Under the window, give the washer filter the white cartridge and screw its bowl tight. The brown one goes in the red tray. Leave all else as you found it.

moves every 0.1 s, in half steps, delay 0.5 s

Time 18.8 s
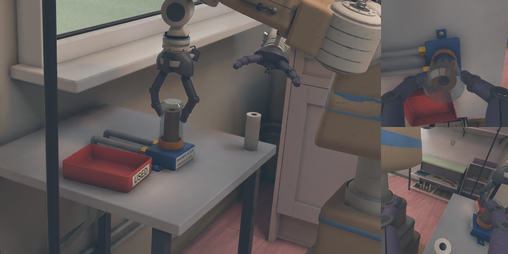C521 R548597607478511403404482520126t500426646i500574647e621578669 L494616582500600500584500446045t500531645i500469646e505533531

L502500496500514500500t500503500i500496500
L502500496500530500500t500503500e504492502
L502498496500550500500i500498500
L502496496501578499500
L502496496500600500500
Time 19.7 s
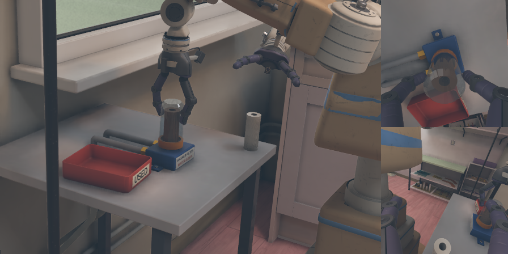C521 R548597607478511403404482520126t500426646i500574647e621578669 L493616582500600500559500419055t500536646i500464646e506530531

L502498496500612500500i500499501e507494505
L502498496500612500500e501506504
L500498497500610500500
L500498497500612500500e501506504
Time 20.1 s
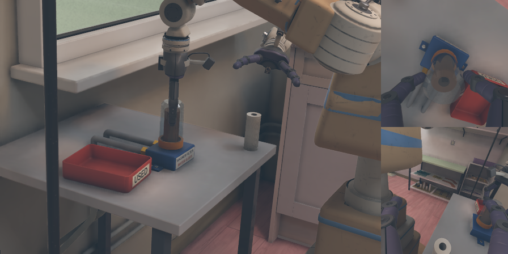C521 R548597607478511403404482520126t500426646i500574647e621578669 L493616582500600500483500402057t500537645i500464646e508525531

L502496496500612500500
L502498496500612500500e500506503
L503498497500612500500
L500498497500612500500e501506504
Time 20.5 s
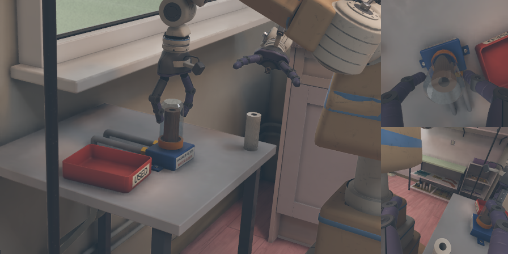C521 R548597607478511403404482520126t500426646i500574647e621578669 L493616582500600500417500445058t500537645i500463647e509524531

L500496497500610500500e500508503
L502498496500610500500e500508503
L502498496500612500500e502506506
L502496496500614500500
